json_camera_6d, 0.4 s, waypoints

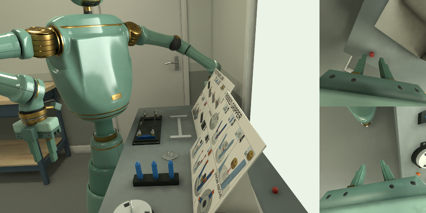R -343 152 665, 8 94 33, 99 -4 -11, 42. L 352 -48 1440, 8 94 33, -96 16 -23, 36. Base. Camera 508, -8 -94 -33
{"right": {"position": [-0.343, 0.152, 0.665], "rotation": [0.094, -0.333, 0.938, 0.993, -0.042, -0.114], "gripper": 0.042}, "left": {"position": [0.352, -0.048, 1.440], "rotation": [0.267, 0.298, -0.917, -0.961, 0.159, -0.228], "gripper": 0.036}, "base": [0.000, 0.000, 0.000]}

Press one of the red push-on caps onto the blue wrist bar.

{"right": {"position": [-0.343, 0.152, 0.664], "rotation": [0.093, -0.333, 0.938, 0.993, -0.043, -0.114], "gripper": 0.042}, "left": {"position": [0.358, -0.018, 1.452], "rotation": [0.267, 0.298, -0.916, -0.961, 0.159, -0.228], "gripper": 0.036}, "base": [0.000, 0.000, 0.000]}
